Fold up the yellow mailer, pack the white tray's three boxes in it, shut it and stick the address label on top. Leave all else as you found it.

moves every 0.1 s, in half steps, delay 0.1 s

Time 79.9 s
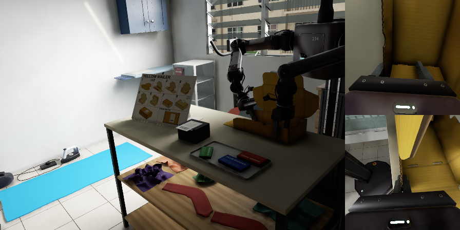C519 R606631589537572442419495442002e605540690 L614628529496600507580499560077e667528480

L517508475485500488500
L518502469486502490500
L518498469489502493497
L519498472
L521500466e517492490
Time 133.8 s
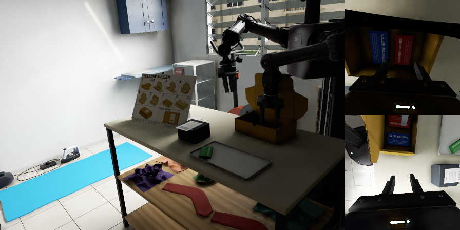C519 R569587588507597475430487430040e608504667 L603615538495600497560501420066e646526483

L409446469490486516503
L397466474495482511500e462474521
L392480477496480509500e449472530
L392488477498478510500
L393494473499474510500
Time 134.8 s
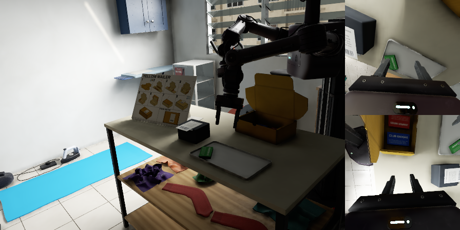C519 R569588588507597475430487430040e608504667 L547608517479596482589511455069e626520496

L425528454499468512500
L452516469498480508500
L479508486499490506500
hold
hold
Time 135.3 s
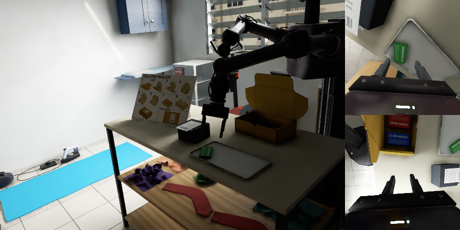C519 R569588588507597475430487430040e608504667 L532613508476594476595517474069e617524504

L504498501
hold
L500504500500500498497
L487526495507500489500
L475550492513500481500e444536575
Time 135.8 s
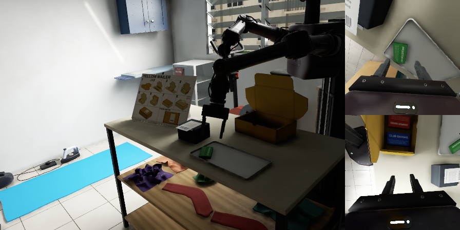C519 R569587588507597475430487430040e608504667 L532615507478595477595516474069e617525505

L475554492513502481497e440546592
L481546495509502488500
L491536496505500495500
L499530496
L503516497
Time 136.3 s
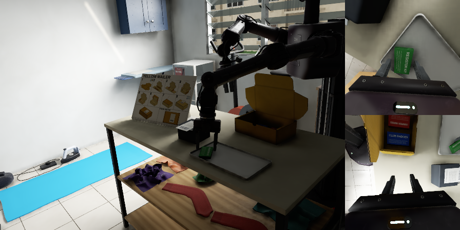C519 R569588588507597475430487430040e608504667 L526628505490599487596506474063e605536523

hold
hold
L507496504500500502497
hold
hold
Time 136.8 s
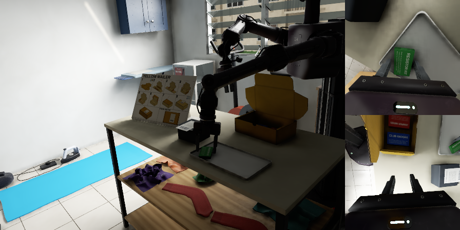C519 R569588588507597475430487430040e608504667 L525630505489598487596507474063e605538524

hold
hold
L506498501500500500497
hold
L508498502500500500497
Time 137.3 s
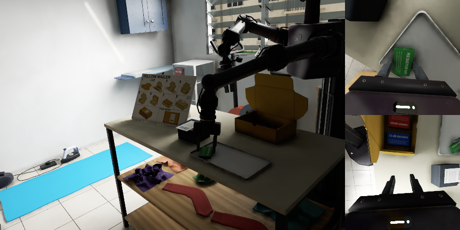C519 R569588588507597475430487430040e608504667 L525630505489599487596507474057e605538524

hold
L508496502500500500497
hold
L506496501498500500497
hold
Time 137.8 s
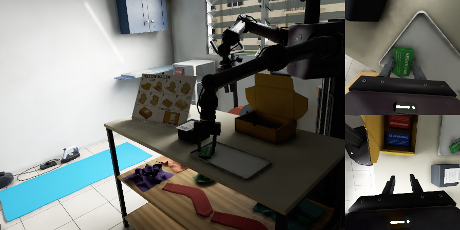C519 R569588588507597475430487430040e608504667 L526630505489599487596507474050e605538524

L507498504500500500497
L507498504
L507496504500500500497
L507496504500500500497
L506498501500500500497
L506498501500500500497
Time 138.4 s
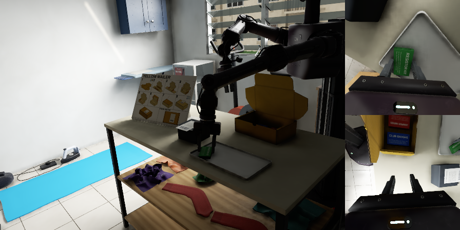C519 R569588588507597475430487430040e608504667 L525630505490599487596507474049e604538525

L507496504500500500497
L508496502500500500497
L508496502500500500497
hold
L509496504
L512496503
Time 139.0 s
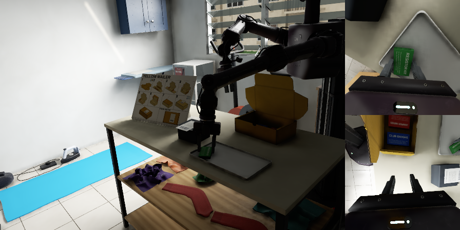C519 R569588588507597475430487430040e608504667 L525630505490599487596507474049e604538525

L512496503
hold
hold
hold
L510472502494500507500
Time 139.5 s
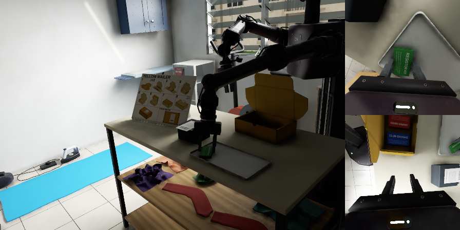C519 R569588588507597475430487430040e608504667 L526630505490599487596507474049e605537524

L513444505490500514500
L526430513490504514500
L545434526492510508500
L564446541495518503500e544458447
L580458551499524496500
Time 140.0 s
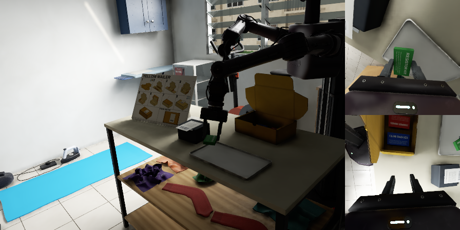C519 R569587588507597475430487430040e608504667 L533615509480596480594514468049e614526507

L588464553502528490500
L590464554502528490500
L592466554502528490500
L591470556503526488500
L590476562503524486500e519484488
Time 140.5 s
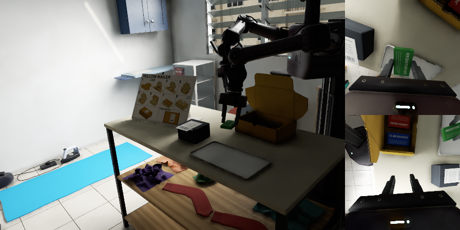C519 R569588588507597475430487430040e608504667 L557606523482597486584508446049e628519494

L588484568505524487500e513474497
L587492573508522485500e506480501
L586500577509522482500e497488505
L583502579511520482500e491482512
L583504579511520482500e488482514
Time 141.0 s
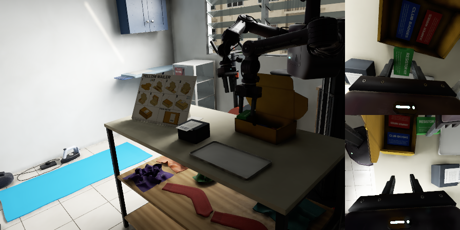C519 R569588588507597475430487430040e608504667 L580603542492600495571502429049e633515492

L584502577510520484497e486488515
L581502572508518484500e479498517
L550500546507510489500e487500509
L518500517503504495500e493502504
hold
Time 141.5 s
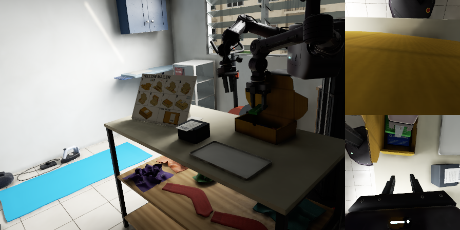C519 R569587588507597475430487430040e608504667 L598603558504600503560500420049e630512495

hold
hold
hold
L501498502
hold
L500500502
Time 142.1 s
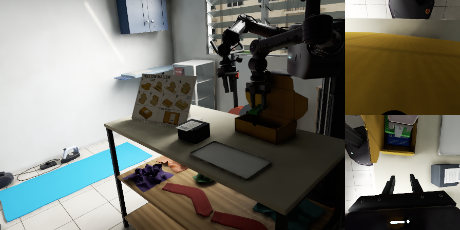C519 R569588588507597475430487430040e608504667 L597604558505600503560500420049e630512495

L496500501
hold
hold
L501532502
L501564502
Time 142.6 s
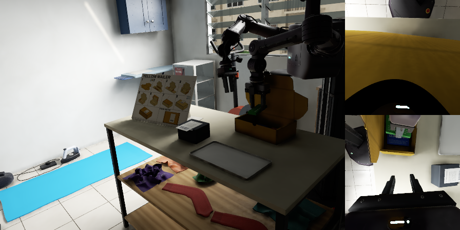C519 R569587588507597475430487430040e608504667 L596607558504600503560500420049e629514496

L502576500
L502570500
L504552501e483518512
L501534502
L501524502
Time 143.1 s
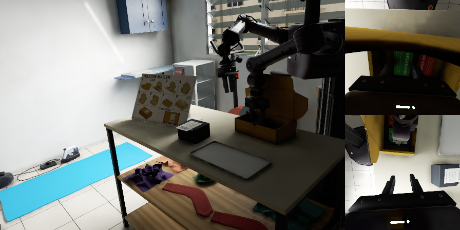C519 R569588588507597475430487430040e608504667 L596623557505600503560499420049e624520497

L504522501500500502512
L502514500
hold
hold
hold
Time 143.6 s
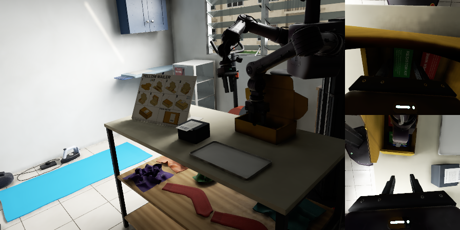C519 R569588588507597475430487430040e608504667 L596627557504600503560500420061e623522498

L503498503
hold
hold
hold
L495462497497500503500
L485426488494500507500
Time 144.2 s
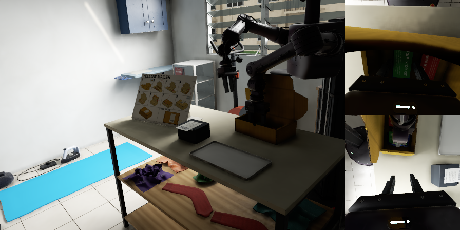C519 R569588588507597475430487430040e608504667 L597627558504600503560500420061e623522498

L472414479490500514500
L463416466485504519500e522456493
L457422450484514521500
L457432435486526521500
L463450425491538518500
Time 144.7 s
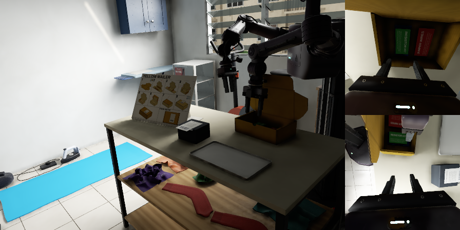C519 R569588588507597475430487430040e608504667 L586604547487599492553500416061e634512492

L472466425493542513500
L482480448494530507500
L491490477497514503500
L497496495
hold
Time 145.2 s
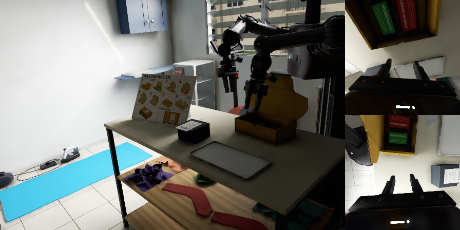C519 R569587588507597475430487430040e608504667 L581597533477597493530500405061e644515485

hold
hold
hold
hold
L501498504500502500500
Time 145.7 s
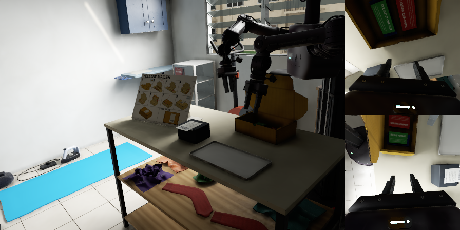C519 R569588588507597475430487430040e608504667 L581597533477597493530500405061e645516485

R502498507 L499498506 B500500502
R501498511500502500500 L498498508 B500500503
R501498513 L497498512500502500500 B500500505
R499498514500502500500 L495498513 B499500507
R498498516500504500500 L492498515500504502500 B499501509
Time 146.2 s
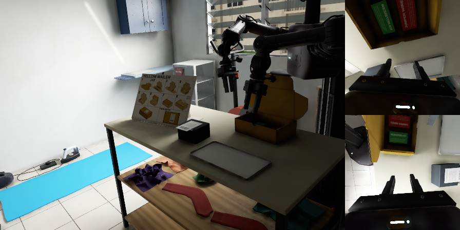C519 R569587588507597475430487430040e607504667 L580597533477597493530500405061e644515486

R499498520500504500500 L491498518500504502500 B499501510
R500498523500504500500 L491498520500504500500 B500501511
R498500526500506500500 L488498524500506500500e475484518 B500500512
R497500530500506500500 L485498527500506500500 B499500514
R496500534500506500500 L484498529500506500500 B499501516
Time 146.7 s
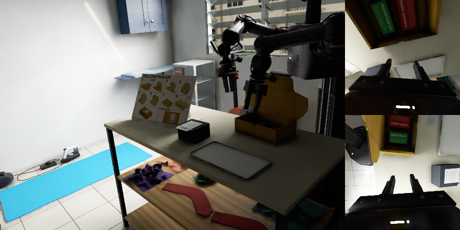C519 R569587588507597475430487430040e605504668 L580597533477597493530500404061e645512486

R498498532500508502500 L484498531500508500500 B499501517
R496498532500508502500 L482498531500508500500 B499501518
R495498536500508500500 L481498534500508500500 B498501519
R496498540500508500500 L478498538500508500500 B499501520
R496498542500508500500 L478498538500508500500 B499501521
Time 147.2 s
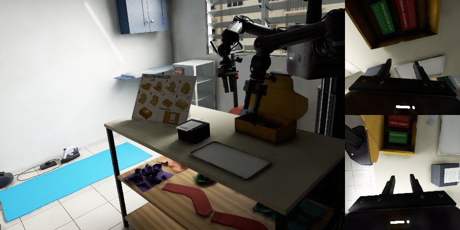C519 R569587588507597475430487430040e603504670 L580597533477597493529500404061e646509488

R493498544500508500500 L478498540500508502500 B499501522
R493500544500508500500 L478498540500510502500 B498501522
R495498544500510500500 L478496540500510500500e465488530 B498501523
R497498545500510500500e508498533 L477498542500510500500 B498501523
R495498546500508500500e509496531 L475498541500508500500 B499501523
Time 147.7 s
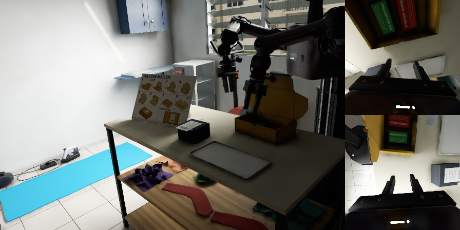C519 R569587588507597475430487430040e599505672 L580597533477597493529500404061e647507490

R493500546500510500500 L475498543500508500500 B499501524
R493500546500510500500 L475500543500510500500 B499501524
R495500546500510500500 L475498541502510500500 B498501524
R495498544500510500500 L477496542501510502500 B498501523
R495498544500508500500 L477498542500510502500 B499501523
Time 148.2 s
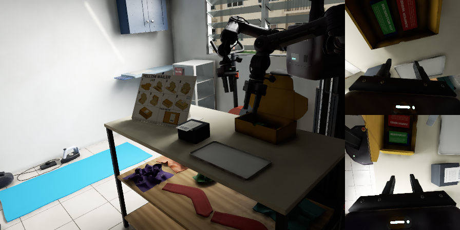C519 R569588589507597475430487430040e597505673 L580597534477597493530500404061e649506493

R495498544500508500500 L476498539500510500500 B499501523
R494500542500508500500 L476500539500508500500 B498501523
R494500540500508500500 L478500538500508500500 B498501522
R497498538500508500500 L481498536500508500500 B499501521
R497498536502508500500e509498523 L481498532500508500500 B499501520
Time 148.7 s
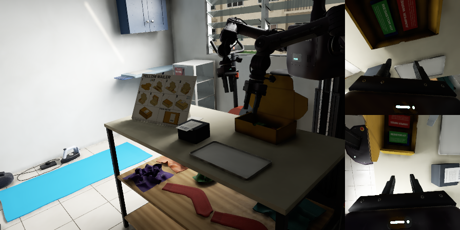C519 R569588589507596475430487430040e594506675 L580597534477597493530500404061e652506496

R496498534502508500500e509496521 L480498530500508502500 B499501519
R496498532500508500500 L482498531500508502500e477496527 B499501518
R496498532500508500500 L484498529500506500500 B499501516
R497500530500506500500 L485498525500506500500 B499501515
R498500526500506500500 L488498524500506500500 B499501514
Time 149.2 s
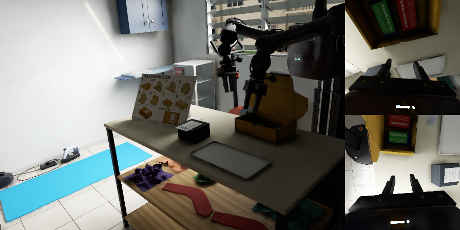C519 R569587589507597475430487430040e593507675 L580597534477597492530500405061e654505500

R498498522 L488498522500506500500 B499500513
R499498520500504500500 L489500518 B499500511
R499498518500504500500 L492500516502504500500 B500500510
R499498514500504500500 L495498513 B500501508
R500498508 L496498509500502502500 B500501507
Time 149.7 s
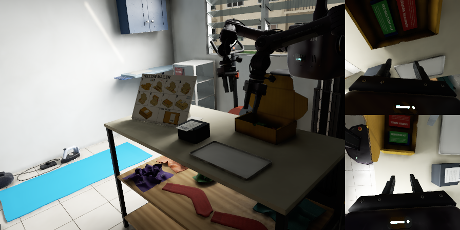C519 R569588589507596475430487430040e591508676 L580597534477597493529500404061e656506501

R502498507 L499500506 B499500505
R503498505500502500500 L501498504500502500500 B499500503
hold
hold
R502498499 L500500498
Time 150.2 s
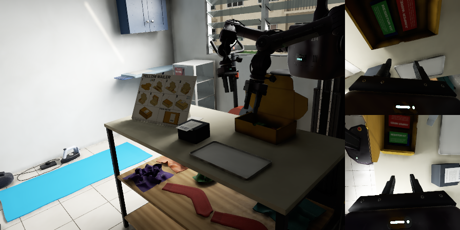C519 R569588589507596475430487430040e591509675 L580597534477597493529500404061e657506502

hold
hold
hold
R533460498510500492500 L546484483509470496497
R567428496518502484500e503452462 L587470464517438490500
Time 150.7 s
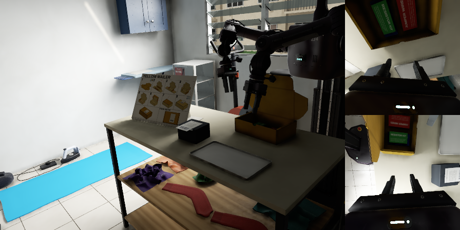C519 R569588589507596475430487430040e591509675 L580597534477597493529500404061e657506502

R597450500518516476500e511452474 L606464455522428487500e565490446
R607492510518526471500e508480494 L606464457522428487500e571482454
R569506513511520480500 L601464461520426486497e578476462
R523504508502508490500 L595466466520426486500e584480463
L584468468521426489497e586484468
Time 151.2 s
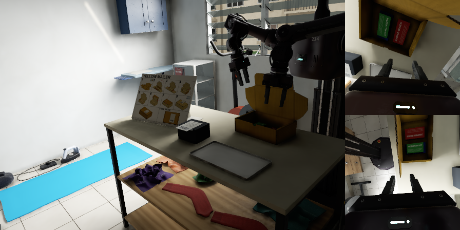C519 R590579590523596487421511440040e593501672 L606588523490599501581509443055e676502488

L574468469521426491500e584498470
L567468472518426494497e579512473
L560470476516426496500e577508480
R504498501 L555474485516428494497e572510485
L555480502519430490500e563520487
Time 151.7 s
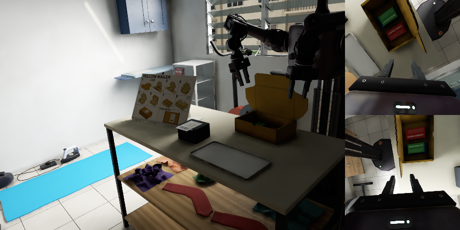C519 R590579590525596486421512440040e593502672 L627579515490599514598507519046e705503479

L553496536522440485497e540524489
L548508564523452483500e518522492
L532510553516470485500
L515504529508486492500
L506500510
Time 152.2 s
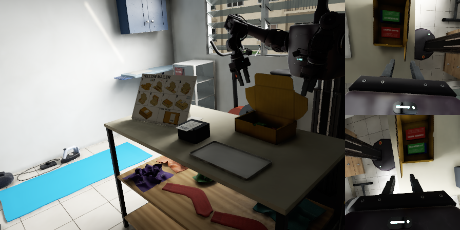C519 R590579590525596486421512440040e593502672 L638579524493596526581490558043e712507477

hold
L504500501500502500497
hold
L501498502500500500500
hold
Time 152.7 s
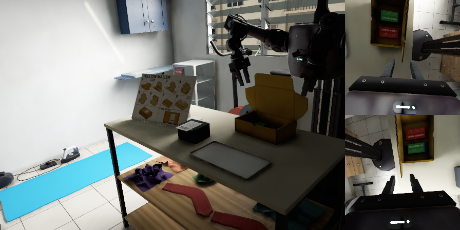C519 R590579590525596486421512440040e593502672 L639579525494596528580488559043e712508477

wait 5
L504500501
hold
hold
L502498500
hold
R502504500500500500495 L501504502500500500495
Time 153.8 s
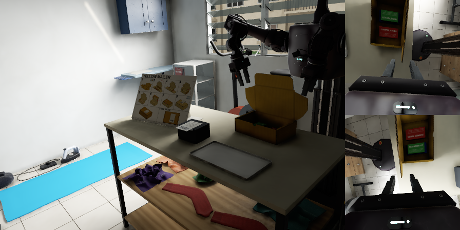C519 R590579590525596486421512440040e593502672 L639579525494596528580488559040e712508477

R509526498 L499526510
R516552494500500500490 L498552516500500500490
R517564492 L497562520
R517560492 L498558518
R511534497e493508488 L501536513
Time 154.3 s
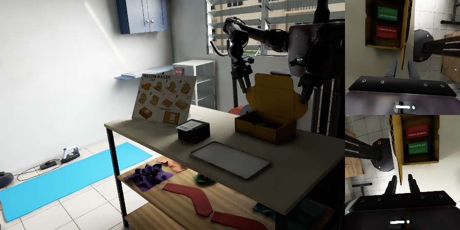C519 R593591588525596487421513440030e590506670 L638591528494596528580487559030e709511476

R506508500
hold
R501498502500500502470 L502498500500500502470
hold
R500498500500500500500
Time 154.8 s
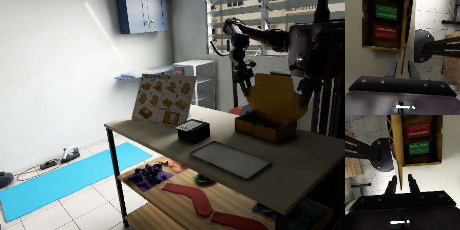C519 R594594588525596486421512440030e590507669 L638594529494596528580488559030e707512476

R502498500
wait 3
L501498502500500500500
hold
hold
R495500495497474497500 L493498496503526503500e482490506
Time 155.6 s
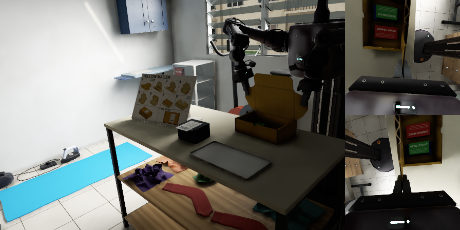C519 R594593588525596487421512440002e590507669 L638594529494596528579488559002e707512476

R489502487495448497500 L485500492505552503500e467482506
R486504482495440497500 L480502491505560505500e456482510
R488502483495440497500 L481502495505562505500e450482512
R494502482495438497500 L482500499505562505500e444480517
R496502483495438497500 L481500501505562505500e439478522
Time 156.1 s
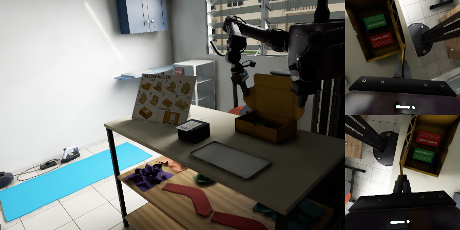C519 R591594585533594495453511412002e588503658 L634594527504594533597489520002e699508477

R499502481495438497500 L481500503505562505500e435476527
R501502482494440499500 L480500505505560505500
R502502482494440499500 L482500508505560505500
R505500481495438497500 L483500512505560505500
R507500481495440497500e513496431 L484498513505560505500
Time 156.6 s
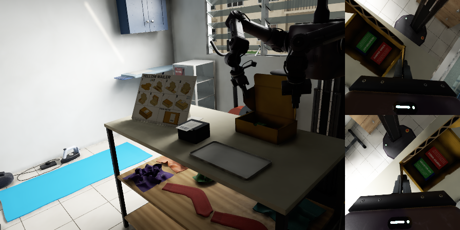C519 R590594579536593510510506401002e590498639 L628595528519593532592494462002e684503484

R511500482493440496500 L486498515505560505500
R512500485493440496500 L487498517505560505500
R512500486495444497500 L489498518505556505500
R508500492496466499500 L495498511503534503500
R504500499500488500500 L499498504500512502500
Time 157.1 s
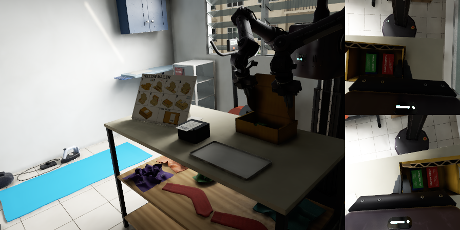C519 R592595574530593523563499422002e596495624 L624595532531593522557500418002e670497495

hold
R501500504500500500500
hold
hold
L502498500500500502523
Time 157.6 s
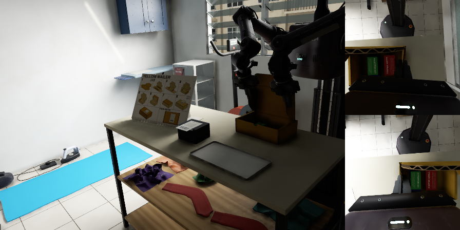C519 R592595573529593524566499425002e597494622 L624595532532593521553501415002e669496497

hold
hold
hold
hold
hold
